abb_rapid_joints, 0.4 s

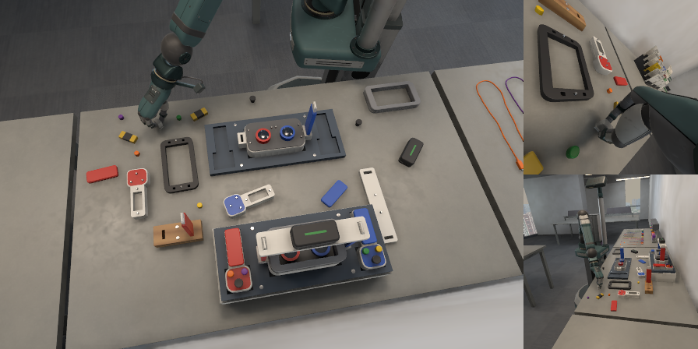R joints -40 38 99 3 -14, 537 413 24, 14 -7 -99, 63 78 4, 4, tips 15 32 124, 16 59 126, 6 44 71. Torso joints 487. Base. Camera 233 902 826, -1 -39 -92, -100 -5 3
MoveAbsJ [-40.3,38.5,98.7,2.9,-13.7], vmax, fine, tool0;
g_MoveTo 4.4;
Set_thumb [15.4,31.8,124.3];
Set_index [15.7,58.8,125.5];
Set_middle [6.4,43.6,70.5];
Set_torso [486.6];
Set_base [0.0,0.0,0.0];

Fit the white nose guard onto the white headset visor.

MoveAbsJ [-41.4,37.9,101.1,-1.8,-29.5], vmax, fine, tool0;
g_MoveTo 0.9;
Set_thumb [15.3,34.7,123.4];
Set_index [15.8,57.0,124.6];
Set_middle [6.4,43.6,70.7];
Set_base [-0.1,0.0,0.0];
